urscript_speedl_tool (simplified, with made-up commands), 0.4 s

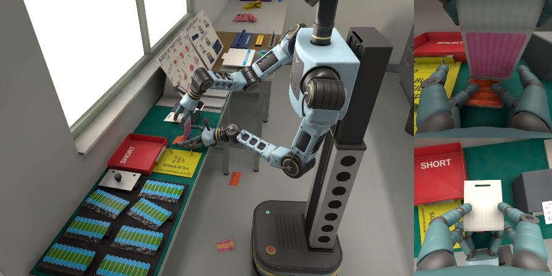R -132 744 1144, -44 88 18, 37 0 93, 43, tips 18 -26 131, 19 33 133, -19 41 132, -19 -37 132. L -111 846 1124, -91 30 28, 29 0 96, 112, tips 19 66 131, 19 -66 131, -19 -16 130, -19 23 130. Base. Camera 1675, -2 60 80, 100 3 0

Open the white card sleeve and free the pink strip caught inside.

right: speedl(in_tool([0.002, 0.000, -0.007, 0.00, 0.00, 0.00]), a=5)
right: rq_move(191)
right: set_thumb([0.000, 0.000, 0.000])
right: set_index([0.000, 0.000, 0.000])
right: set_middle([0.000, 0.000, 0.000])
right: set_ring([0.000, 0.000, 0.000])
left: speedl(in_tool([0.000, 0.000, 0.000, 0.00, 0.00, 0.00]), a=5)
left: rq_move(0)
left: set_thumb([0.000, 0.000, 0.000])
left: set_index([0.000, 0.000, 0.000])
left: set_middle([0.000, 0.000, 0.000])
left: set_ring([0.000, 0.000, 0.000])
set_base([0.000, 0.000, 0.000])
